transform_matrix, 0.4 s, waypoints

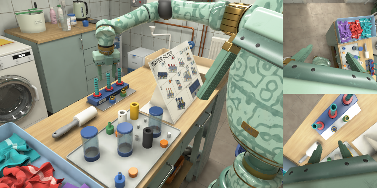R 445 -538 176, 0 -8 -100, -100 -1 0, 53. L 466 176 442, 41 -7 -91, 13 -98 13, 110. Base. Camera 670 315 598, -37 -78 -51, -91 41 3
right matrix: 0.007 -1.000 0.001 0.445 -0.997 -0.007 -0.082 -0.538 0.082 0.000 -0.997 0.176; gripper: 0.053
left matrix: 0.902 0.125 0.413 0.466 0.169 -0.983 -0.071 0.176 0.397 0.134 -0.908 0.442; gripper: 0.110
base: 0.000 0.000 0.000

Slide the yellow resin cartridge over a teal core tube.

right matrix: 0.177 -0.980 -0.091 0.366 -0.905 -0.198 0.377 -0.415 -0.388 0.015 -0.922 0.192
left matrix: 0.902 0.125 0.414 0.466 0.169 -0.983 -0.071 0.176 0.398 0.134 -0.907 0.443
